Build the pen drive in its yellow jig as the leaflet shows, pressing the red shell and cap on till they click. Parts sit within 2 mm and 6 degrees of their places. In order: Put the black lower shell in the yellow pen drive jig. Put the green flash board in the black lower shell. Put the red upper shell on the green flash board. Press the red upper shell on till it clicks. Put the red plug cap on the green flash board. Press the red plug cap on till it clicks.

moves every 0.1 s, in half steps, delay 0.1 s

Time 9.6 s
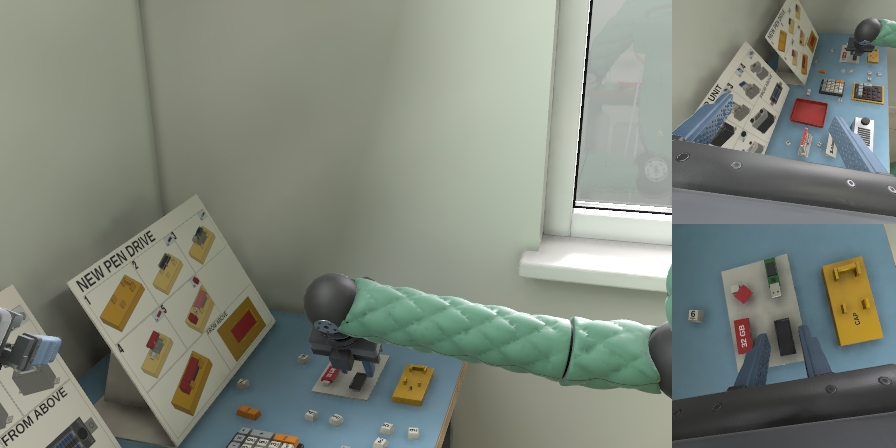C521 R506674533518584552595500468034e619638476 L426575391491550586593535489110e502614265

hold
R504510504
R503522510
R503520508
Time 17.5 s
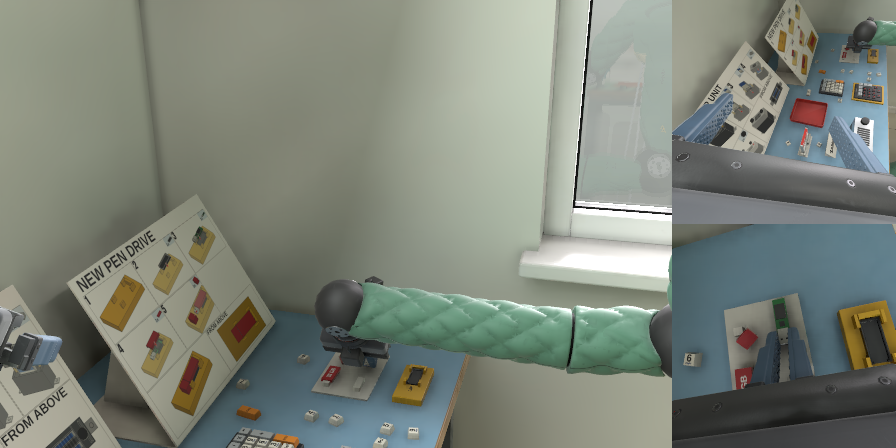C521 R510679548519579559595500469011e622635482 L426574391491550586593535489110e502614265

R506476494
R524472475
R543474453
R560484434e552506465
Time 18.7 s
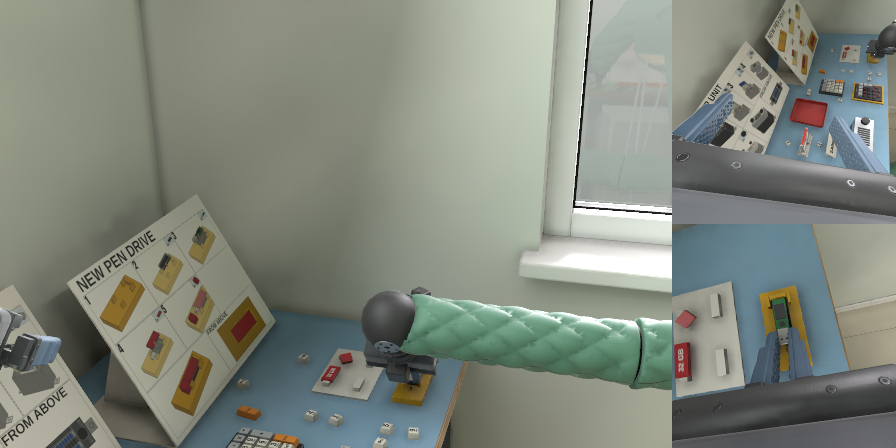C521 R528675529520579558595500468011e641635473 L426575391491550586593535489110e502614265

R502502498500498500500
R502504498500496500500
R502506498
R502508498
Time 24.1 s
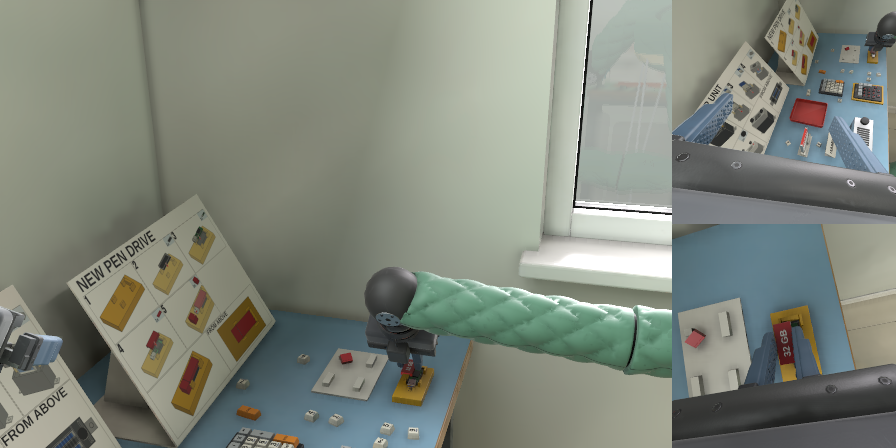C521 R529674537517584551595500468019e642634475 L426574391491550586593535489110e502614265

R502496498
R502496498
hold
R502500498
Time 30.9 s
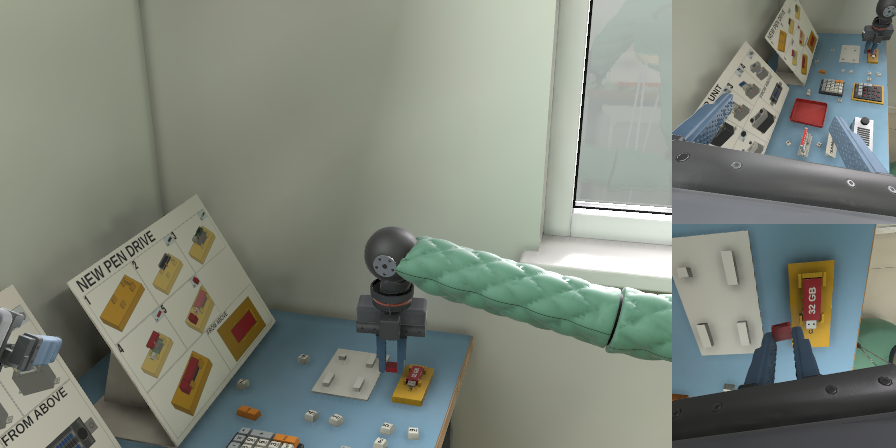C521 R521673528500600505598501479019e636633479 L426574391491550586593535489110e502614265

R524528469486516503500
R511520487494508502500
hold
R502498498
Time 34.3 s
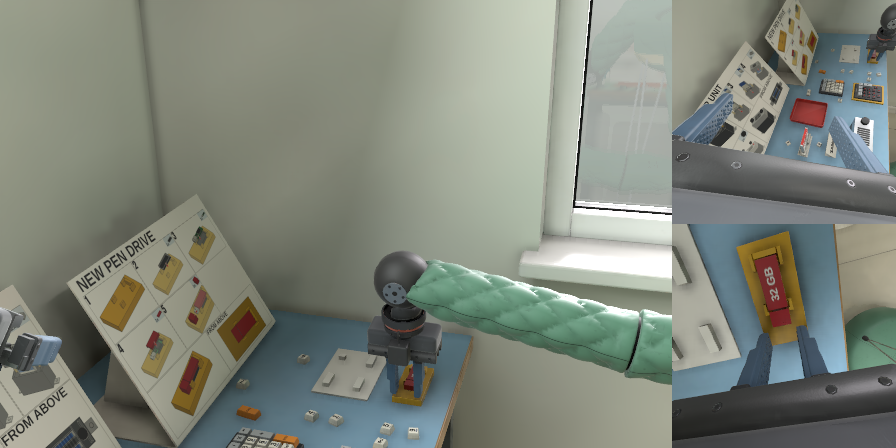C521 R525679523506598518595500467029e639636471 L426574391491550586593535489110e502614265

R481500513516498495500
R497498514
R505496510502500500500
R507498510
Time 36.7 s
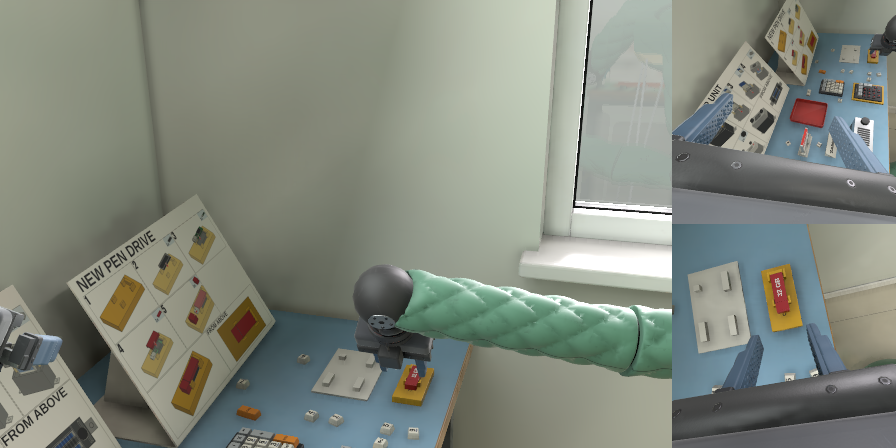C521 R524664516517584552595500468050e639634476 L426574391491550586593535489110e502614265

hold
hold
hold
hold
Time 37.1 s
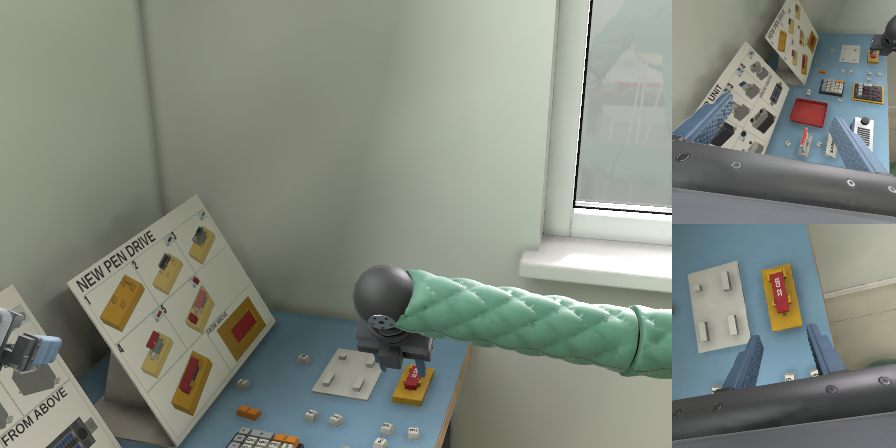C521 R524663516517584552595500468050e639634476 L426575391491550586593535489110e502614265

hold
hold
hold
hold
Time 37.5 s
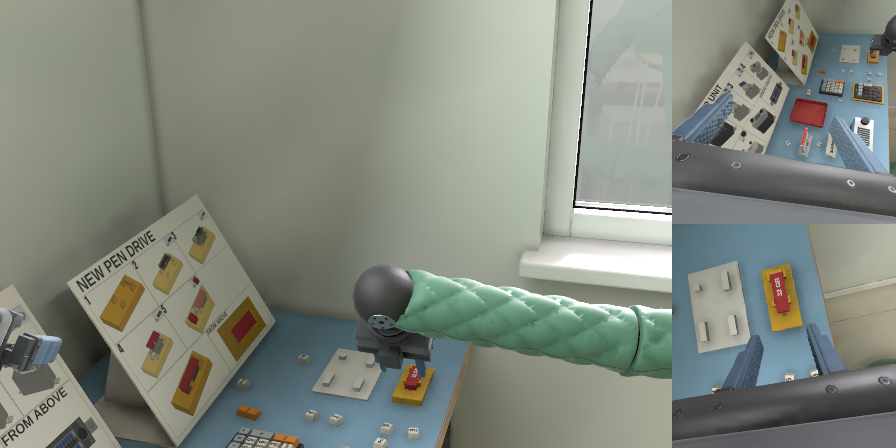C521 R524664516517584552595500468050e639634476 L426575391491550586593535489110e502614265

done
